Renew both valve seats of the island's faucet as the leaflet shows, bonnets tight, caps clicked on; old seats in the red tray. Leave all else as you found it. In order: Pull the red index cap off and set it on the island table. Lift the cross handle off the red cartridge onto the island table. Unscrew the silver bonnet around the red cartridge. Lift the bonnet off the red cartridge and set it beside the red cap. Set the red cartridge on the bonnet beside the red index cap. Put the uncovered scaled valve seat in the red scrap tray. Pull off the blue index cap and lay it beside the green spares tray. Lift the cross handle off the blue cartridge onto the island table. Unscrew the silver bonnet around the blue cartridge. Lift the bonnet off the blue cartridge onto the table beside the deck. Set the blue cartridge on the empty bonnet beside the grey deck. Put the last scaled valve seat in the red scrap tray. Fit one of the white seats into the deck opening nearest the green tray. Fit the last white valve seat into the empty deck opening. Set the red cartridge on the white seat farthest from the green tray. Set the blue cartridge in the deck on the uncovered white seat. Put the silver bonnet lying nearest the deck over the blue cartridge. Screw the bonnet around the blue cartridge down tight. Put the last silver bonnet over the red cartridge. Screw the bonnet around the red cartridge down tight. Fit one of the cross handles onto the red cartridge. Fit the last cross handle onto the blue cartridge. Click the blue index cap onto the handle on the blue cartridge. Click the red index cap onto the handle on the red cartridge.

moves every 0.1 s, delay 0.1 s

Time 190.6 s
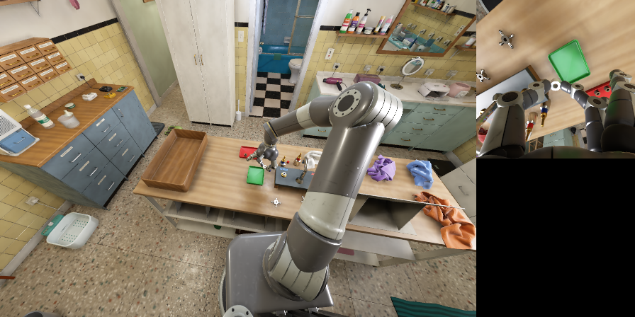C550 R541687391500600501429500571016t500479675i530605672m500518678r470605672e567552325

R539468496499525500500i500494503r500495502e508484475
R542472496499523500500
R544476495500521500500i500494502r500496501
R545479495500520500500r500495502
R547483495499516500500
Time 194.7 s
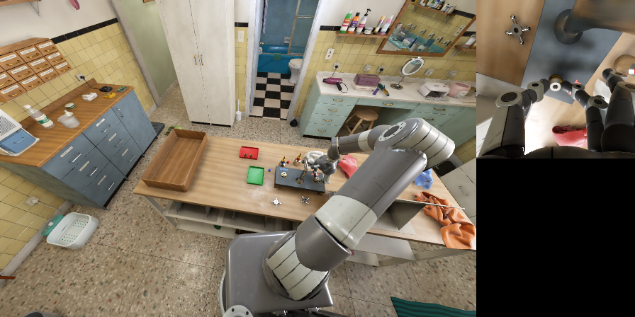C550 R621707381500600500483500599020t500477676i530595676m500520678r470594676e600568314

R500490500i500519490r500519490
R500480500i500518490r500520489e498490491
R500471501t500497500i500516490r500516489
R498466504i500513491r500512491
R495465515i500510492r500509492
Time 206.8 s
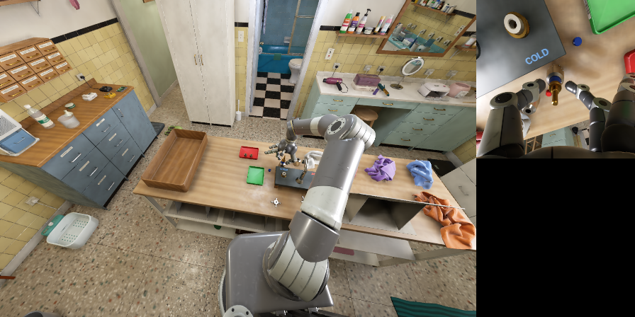C550 R576710419500600500424500565037t500469676i530622659m500529678r470625657e582583339

hold
Rt500504500i500502498m500496500
Rm500495500
Rt500504500m500495500
R500500500500499500500t500504500m500495500
Rt500504500m500495500
Rt500504500m500495500
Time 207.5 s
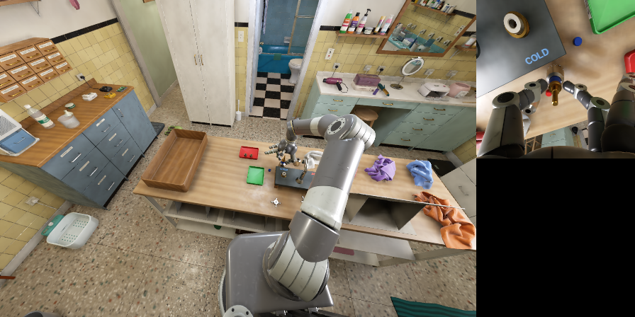C550 R576711419500600500424500564027t500473676i530621660m500524678r470625657e582583339

Rt500504500m500495500
Rt500500501m500498499
R500499500t500505498i500501499m500490496r500497503
R500496500t500511496i500498502m500482492r500493506
R500487500t500515494i500494505m500477490r500493506
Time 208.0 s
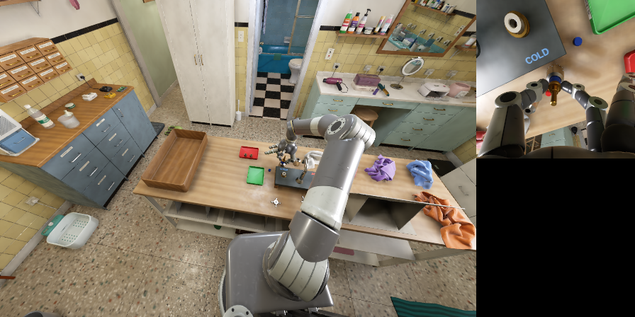C550 R576710419500600500423500564021t500476676i530621661m500519678r470624658e583583339

R499477497i500492506m500478491r500492506
R498467487500499500500t500514495i500492506m500478491r500492506
R497462477500498500500t500514495i500493505r500492506e504466476
R495467465500497500500i500493504r500492505
R494478456499497500500i500494504r500492505
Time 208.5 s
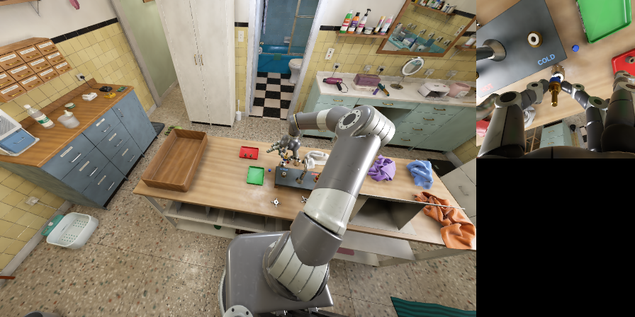C550 R575695412500600501422500563019t500477675i530611668m500519677r470612667e583571332

R494490455499497500500i500495503r500492505
R494501460499497501500i500494503r500492505
R496510473499498501500i500496502r500492504
R498514485499498500500i500496502r500495502
R499512494i500496502r500497501
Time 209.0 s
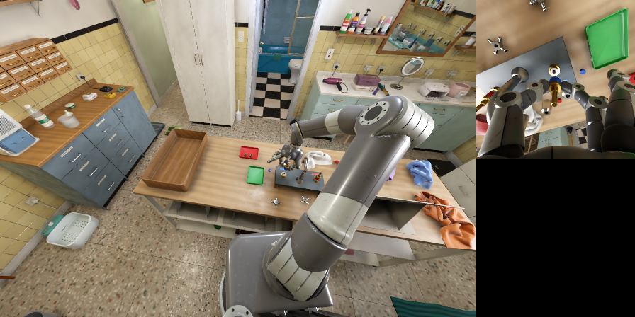C550 R572693392500600501419500558019t500477675i530602673m500519677r470599674e583557320

R499507499r500496502
R500503500
Ri500497501r500497501
hold
R500500500
Ri500498501
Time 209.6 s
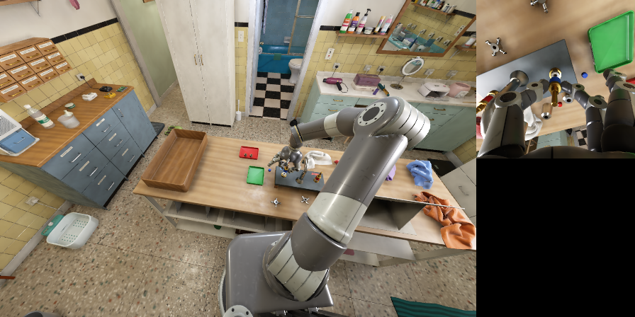C550 R572696391500600500418500558019t500477675i530596676m500519677r470594676e584559321

hold
R500501500
R499507499
R499512498
R499513499
R500512500
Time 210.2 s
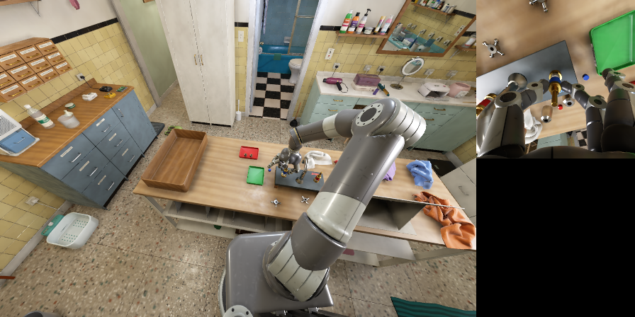C550 R572700391500600500418500558019t500477675i530594677m500519677r470594676e584560322

R500508500
R500504500
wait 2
Rt500507497m500489496
Rt500499500m500499500
Rt500498500m500501500
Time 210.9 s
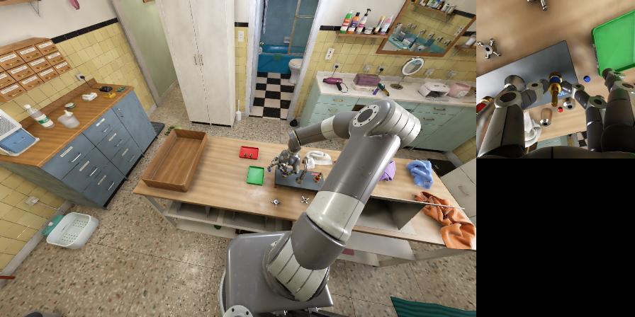C550 R572703391500600500418500558020t500476675i530594677m500519677r470594676e584562324

Rt500497500m500503500
Rt500497500m500504500
R500499500t500492500i500509496m500510500r500509496
R500490500t500488500i500517491m500514500r500519490
R500480501500499500500i500517490r500520489e502491490
R501475504i500515490r500517488
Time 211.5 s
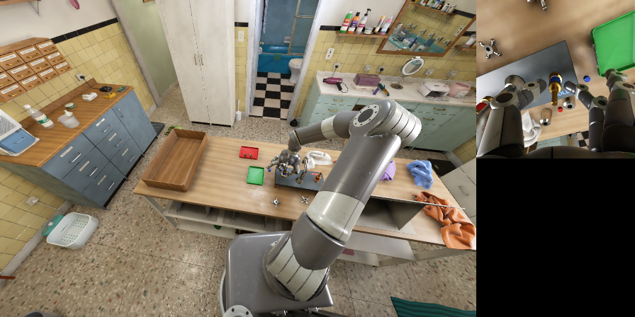C551 R572701391500600500418500558038t500468675i530602673m500529678r470603673e584561323

R502477510500498500500i500513490r500512490
R504485526500497500500i500512491r500509492
R506496539499496500500i500508493
R507509545499495500500r500504497
R507520544500494500500t500500501i500502498
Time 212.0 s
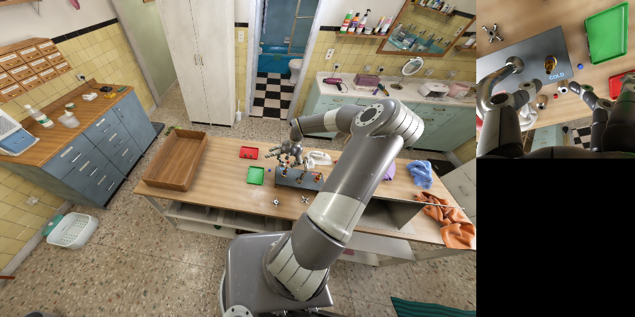C550 R574692402500600500416500554051t500462675i530623659m500536678r470623658e584562325

R505527536501494500500
R503530525501495500500
R502527514501495499500
R501521506501496499500
R500513502
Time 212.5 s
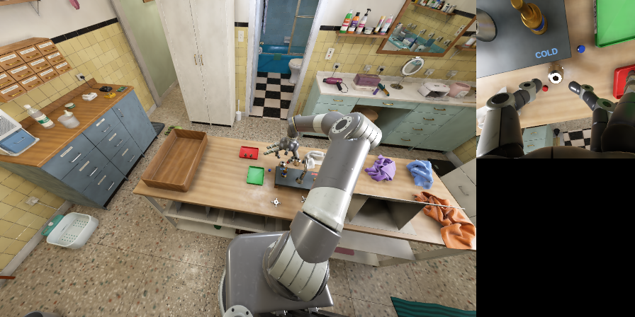C551 R576706418500600499410500544051t500462676i530625657m500536678r470625657e583581338

R500508500
hold
hold
hold
R501509500
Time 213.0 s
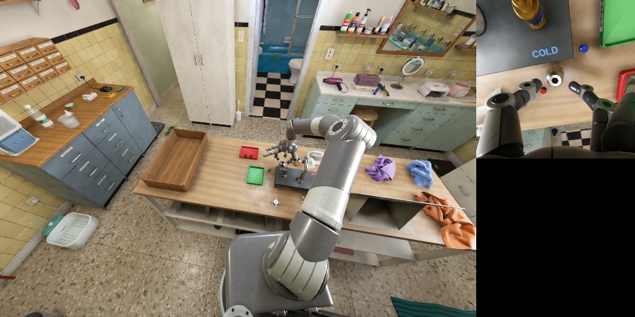C550 R576710419500600500410500543051t500462676i530625657m500536678r470625657e583583339

R501518500
R500521500e504514503
R499517500
R500512499
R500507499
